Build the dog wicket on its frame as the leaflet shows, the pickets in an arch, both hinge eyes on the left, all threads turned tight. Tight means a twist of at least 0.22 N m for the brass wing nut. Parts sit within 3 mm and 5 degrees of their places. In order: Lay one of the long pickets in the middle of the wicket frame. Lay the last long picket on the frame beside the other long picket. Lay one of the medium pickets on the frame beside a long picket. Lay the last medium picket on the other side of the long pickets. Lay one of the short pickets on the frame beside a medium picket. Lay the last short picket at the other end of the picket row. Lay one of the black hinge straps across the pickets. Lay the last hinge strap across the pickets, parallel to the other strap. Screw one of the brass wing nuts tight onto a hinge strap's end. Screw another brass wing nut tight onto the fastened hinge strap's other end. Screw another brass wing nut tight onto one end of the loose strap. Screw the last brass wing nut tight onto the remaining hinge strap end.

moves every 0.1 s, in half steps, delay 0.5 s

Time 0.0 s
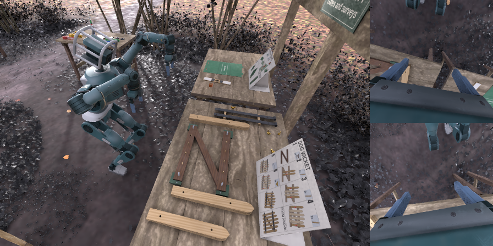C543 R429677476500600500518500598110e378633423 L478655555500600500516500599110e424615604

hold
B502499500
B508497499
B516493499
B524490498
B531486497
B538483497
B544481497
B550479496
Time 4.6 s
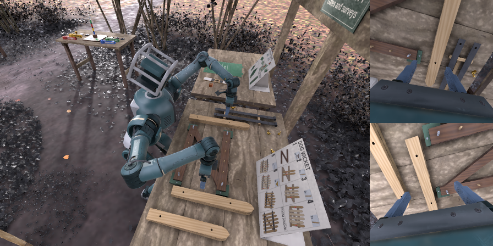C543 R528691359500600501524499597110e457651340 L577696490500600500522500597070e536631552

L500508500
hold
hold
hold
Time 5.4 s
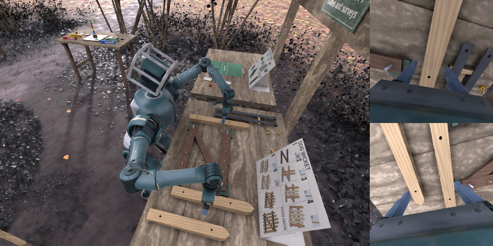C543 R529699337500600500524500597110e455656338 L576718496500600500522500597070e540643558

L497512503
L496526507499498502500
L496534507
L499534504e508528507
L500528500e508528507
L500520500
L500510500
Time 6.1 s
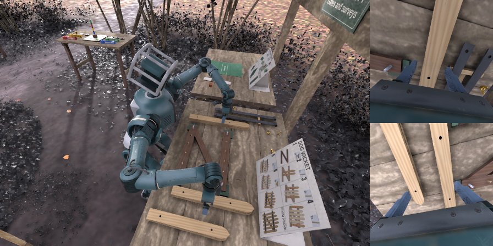C543 R529699338500600500524500597110e455656339 L575720496500600500522500597070e540643558

hold
hold
L500500500500500500460
L500500500500500500460
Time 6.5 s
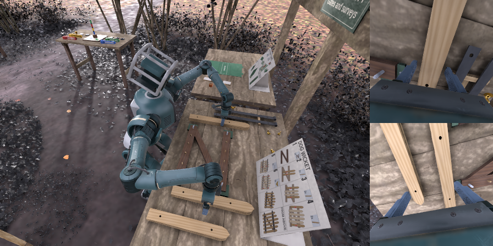C543 R529698338500600500524500597110e455656339 L575726497499600500521500598070e542648560

L500500500500500500460
L500500500500500500460
L500500500500500500460
L500500500500500500490
L500500500500500500490
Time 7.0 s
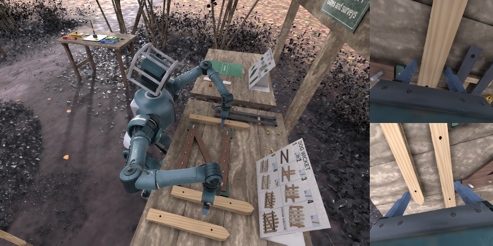C543 R529699338500600500524500597110e455656339 L575727497499600500522500598068e542649560

L500500500500500500490
hold
hold
hold
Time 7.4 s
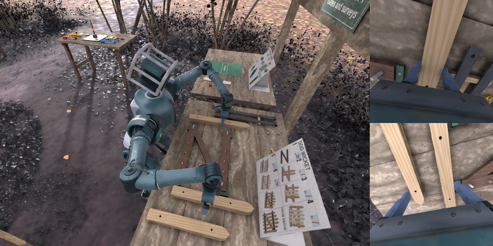C543 R529699338500600500524500597110e455656338 L575727497499600500522500598049e542649559

hold
L500476500
L499450496
L494426479
L487424458
R500500500 L481448426500502500500e510466446
L475480401e520474422
L470498388e525484409
L468500388e521490406
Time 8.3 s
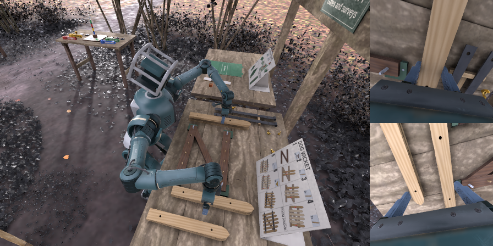C543 R529698338500600500524500597110e455656339 L575720496499600500521500598049e541647560

L468500390e516494404
L468500388e510500402
L470500388500502500500e503502399
L470498388e497504398
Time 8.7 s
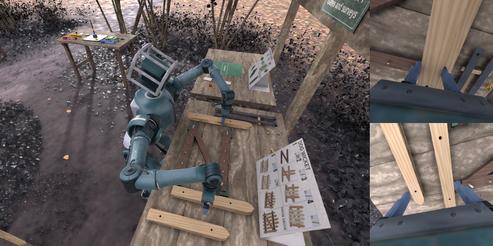C543 R529698338500600500524500597110e455656339 L571711479499600500522500598049e543640549

L470500390e492510400
L468500390e484514399
L470500388498502499500e476518397
L470500390
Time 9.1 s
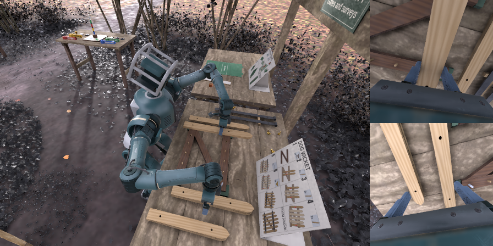C543 R529699338500600500524500597110e455656339 L564711454499600500522500598049e547639528

L473512406
L480528428
L491540459
L498542487
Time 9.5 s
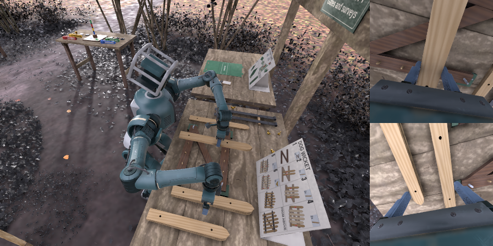C543 R529699338500600500524500597110e455656339 L558711430500600501523500597049e544641505

L502526501
hold
hold
hold
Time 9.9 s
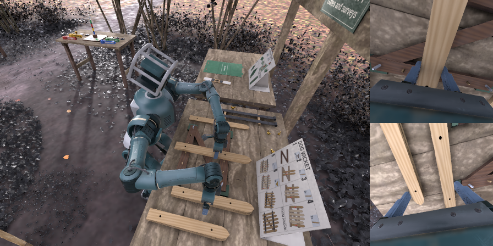C543 R529698338500600500524500597110e455656339 L552715412500600500524500597049e538648485

L502500501
L504500501
L506504502502498501500
L504508501
L500510500
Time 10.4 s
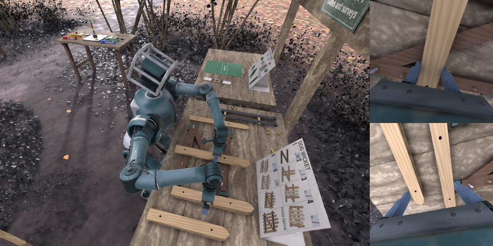C543 R529698338500600500524500597110e455656339 L552720411500600500524500597049e538651484

L500508500
L500508500
L500510500
L500510500
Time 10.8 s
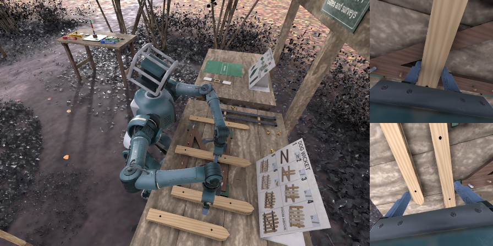C543 R529698338500600500524500597110e455656339 L553721412500600501523499597049e538652483

L500510500
L500510500
L498510499
L498506499
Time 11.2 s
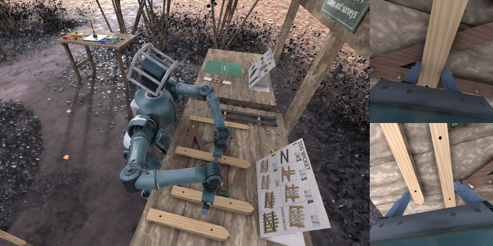C543 R529698338500600500524500597110e455656339 L553723411500600501523499597049e539653483

L500502500
L500498500
hold
hold
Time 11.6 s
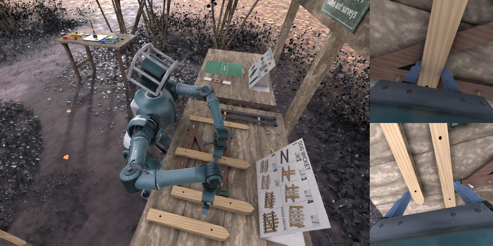C543 R529698338500600500524500597110e455656339 L553725411500600501523499597049e539654483

hold
hold
hold
L499500502500500500515
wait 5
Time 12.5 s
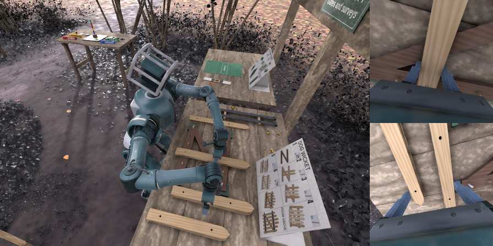C543 R529698338500600500524500597110e455656339 L553726411500600501523499597049e539654483

L498474499
L501446504500496500500
L506430525500474500500
L510434550500446500506
L515458575500422500500
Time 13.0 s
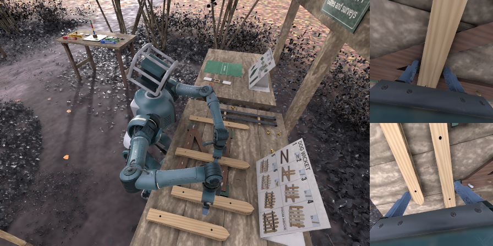C543 R529698338500600500524500597110e455656339 L553726412500600501523499597064e539654483

L516486590500406500500e514446583
L520500598500400500500e508450583
L520500598500398500500e500454580
L518500595500398500500e495458576
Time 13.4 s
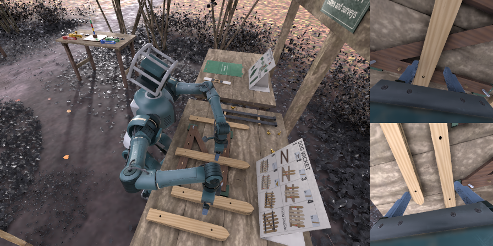C543 R529699338500600500524500597110e455656339 L554714415500600500510500600064e539649486

L518500595502398501500e490460573
L520500598502398501500e485462569
L520500598500398500500e484468571
L518500595500398500500e496494585
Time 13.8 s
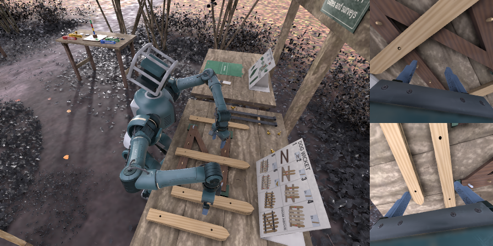C543 R529699338500600500524500597110e455656339 L558711435500600500444500583070e542637503

L518500595500398500500e504516594
L520502598502398501500e503524598
L520500598502398501500e497528596
L518500595500398500500e492536597
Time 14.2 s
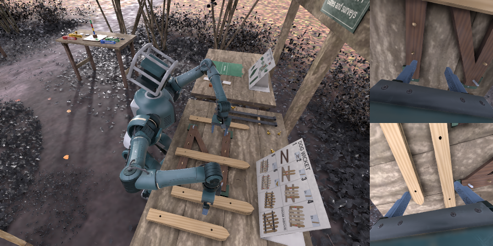C543 R529698338500600500524500597110e455656339 L562711456501600500402501521070e540628519

L517502592500400500500e488542591
L515518579502414501500e492544573
L513536561502434501500e498548554
L507548534500464500500e505540529
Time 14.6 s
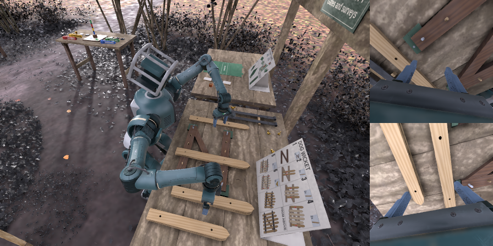C543 R529698338500600500524500597110e455656339 L565711476500600500415500448070e539630539

L502550511500488500500
L500532500
hold
hold
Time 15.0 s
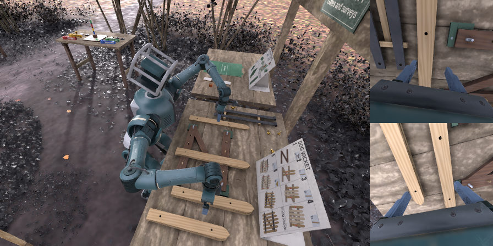C543 R529698338500600500524500597110e455656339 L569714495500600500467500406070e537638559

hold
L499520502
L501540504
L501542504e510528501
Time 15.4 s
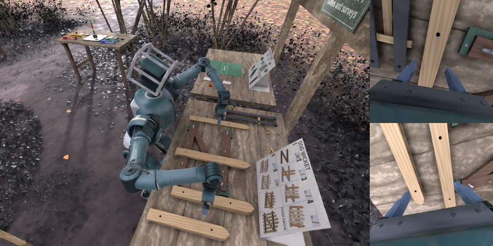C543 R529698338500600500524500597110e455656339 L569722498500600500477500403070e539644562

L502532501e509532505
L500518500e505522504
L500506500
hold
L500500500500500500460
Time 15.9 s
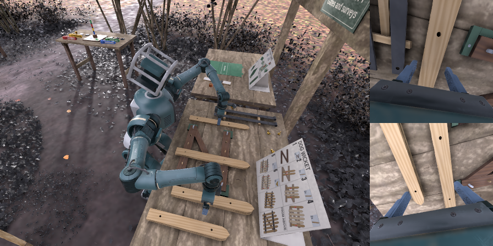C543 R529698338500600500524500597110e455656339 L569726498500600500476500403070e540646562

L500500500500500500460
L500500500500500500460
L500500500500500500460
L500500500500500500460
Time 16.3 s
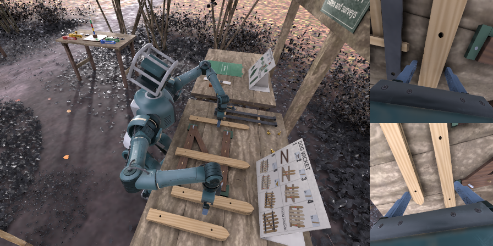C543 R529698338500600500524500597110e455656339 L569730498500600500477500403070e541651563

L500500500500500500490
L500500500500500500490
L500500500500500500490
hold
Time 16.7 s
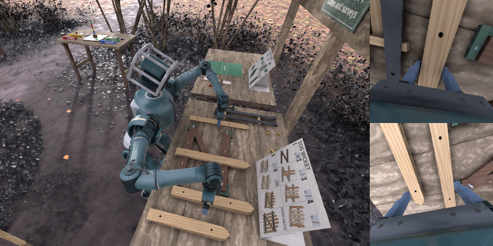C543 R529698338500600500524500597110e455656339 L569730498500600500477500403050e541651563

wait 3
L500478500
L500452500
L498422493
L495410484
L488430449
L477462414e521466433
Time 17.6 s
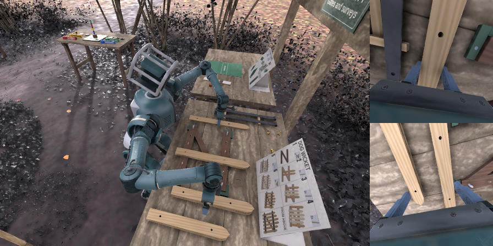C543 R529698338500600500524500597110e455656339 L569730498500600500477500403049e541651563

L472486395e527472414
L471494393e527482408
L471500393e523488407
L469500392e516490402
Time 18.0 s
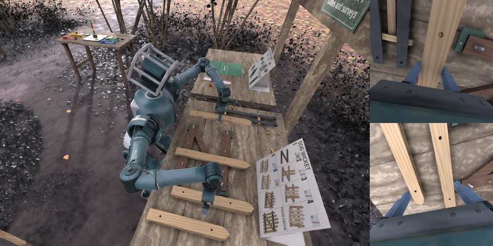C543 R529698338500600500524500597110e455656339 L569714495500600500477500403049e539645563

L469500392
L469500392
L471500393
L472500395
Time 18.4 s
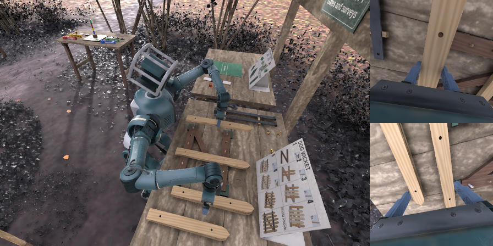C543 R529698338500600500524500597110e455656339 L563711473500600501477501403049e544640546

L475512411
L481528432
L491540463
L498542489
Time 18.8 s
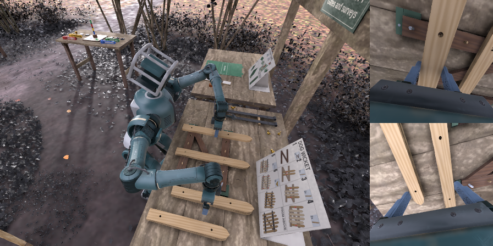C543 R529698338500600500524500597110e455656339 L556711450500600500477501403049e546639524

L502526501
hold
hold
hold
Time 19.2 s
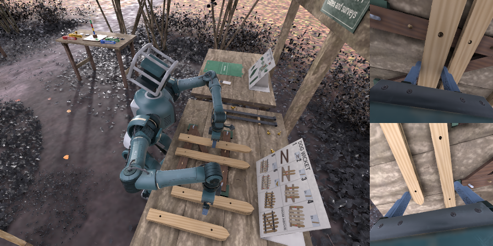C543 R529698338500600500524500597110e455656339 L552715432500600500477500403049e545642506

hold
L502500501501502498500
L502502501
L500506500
L500510500
L500510500
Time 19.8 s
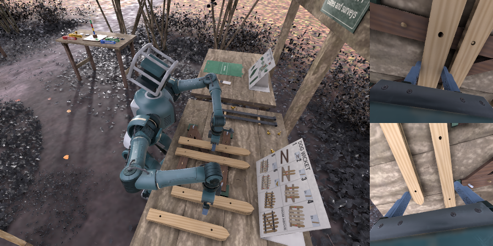C543 R529698338500600500524500597110e455656339 L552720432501600500477500403049e546645504

L500510500
L500510500
L500510500
L500508500
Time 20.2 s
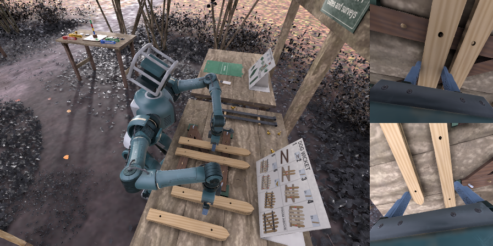C543 R529698338500600500524500597110e455656339 L552721432501600500476501403049e546645504

L500508500
L500508500
L500506500
hold
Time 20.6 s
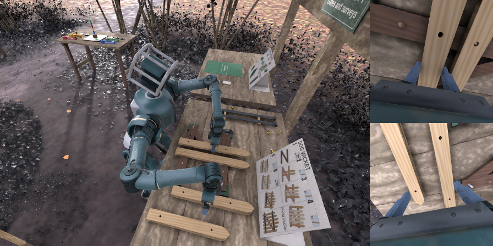C543 R529698338500600500524500597110e455656339 L552723432501600500476501403049e546646503

L500502500
hold
hold
L500500500
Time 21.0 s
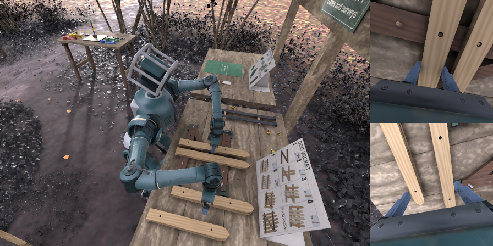C543 R529698338500600500524500597110e455656339 L552725432501600500476501403049e546647503

hold
hold
hold
hold
hold
L500500500500500500515
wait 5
